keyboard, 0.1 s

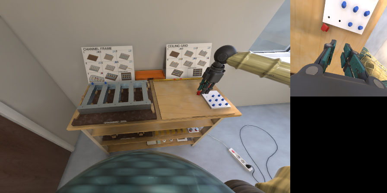R 389 430 480, -1 100 0, 9 0 -100, 25. Base. Head 0 46. Camera 554, 0 72 70, 100 0 0

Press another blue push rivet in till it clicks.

> d20 f8 s4
